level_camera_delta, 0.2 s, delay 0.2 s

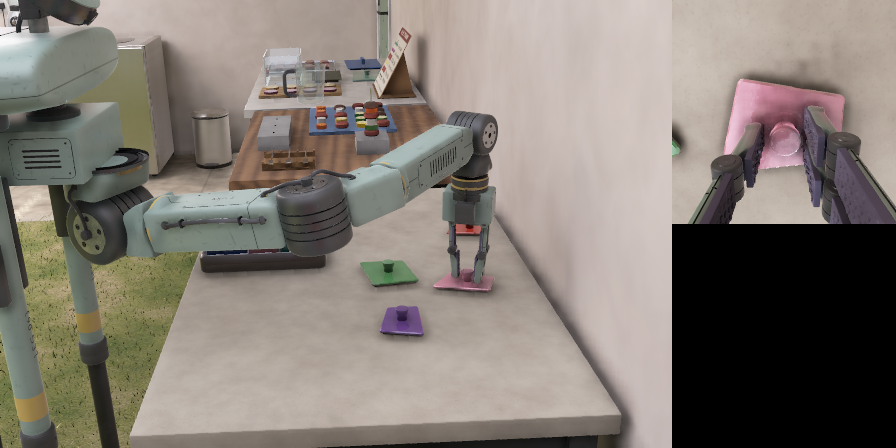R 214 554 1241, 0 100 0, 94 0 -34, 29. Base. Camera 1409, -1 35 94, 100 4 0

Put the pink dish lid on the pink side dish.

R500503500500500500471 B500500500
